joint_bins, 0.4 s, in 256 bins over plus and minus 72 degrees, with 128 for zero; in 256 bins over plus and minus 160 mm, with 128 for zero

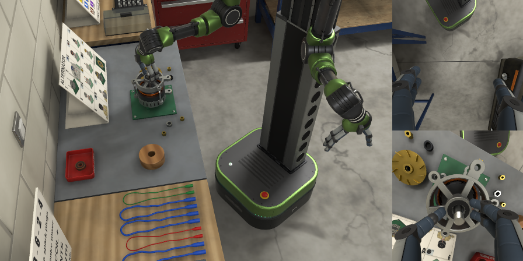R joints 9 2 94 -38 -89 -101, 465 -349 166, -1 3 -100, 0 100 3, 41, tips 0 -29 145, 12 29 147, -12 29 146. L joints 52 -14 124 -42 -106 -101, 198 480 256, 0 0 -100, -81 59 0, 126, tips 0 75 145, 12 -74 147, -12 -74 147. Torso joints 831. Base. Camera 1175 893 1439, -40 -52 -76, -77 63 -3

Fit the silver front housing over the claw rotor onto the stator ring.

128 128 122 128 133 132 53 128 128 128 128 127 127 128 128 128 128 128 128 128 128 128 255 128 128 128 128 128 128 128 128 128 128 128 128 128
